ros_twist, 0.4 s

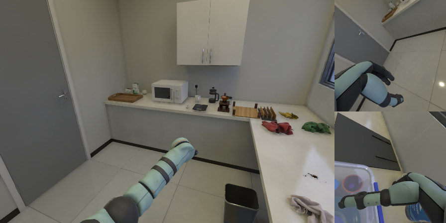R 348 -612 880, -6 7 -100, 67 -74 -9, 38, tips 68 -16 84, 17 34 98, 5 36 96. L 647 259 957, 2 1 -100, -46 -89 -2, 34, tips 13 -16 105, 18 -63 106, 3 -62 105. Base. Camera 112 33 1482, 86 36 -37, 38 -92 -2

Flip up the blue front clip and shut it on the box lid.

right_twist: {linear: {x: 0.007, y: 0.050, z: 0.000}, angular: {x: 0.02, y: 0.03, z: 0.39}}
right_gripper: {position: 0.035}
right_thumb: {thumb_x: 0.038, thumb_y: 0.018, thumb_z: -0.040}
right_index: {index_x: 0.000, index_y: 0.000, index_z: 0.000}
right_middle: {middle_x: 0.000, middle_y: 0.000, middle_z: 0.000}
left_twist: {linear: {x: 0.000, y: 0.000, z: 0.000}, angular: {x: 0.00, y: 0.00, z: 0.00}}
left_gripper: {position: 0.034}
left_thumb: {thumb_x: 0.000, thumb_y: 0.000, thumb_z: 0.000}
left_index: {index_x: 0.000, index_y: 0.000, index_z: 0.000}
left_middle: {middle_x: 0.000, middle_y: 0.000, middle_z: 0.000}
cmd_vel: {linear: {x: 0.000, y: 0.000}, angular: {z: 0.000}}
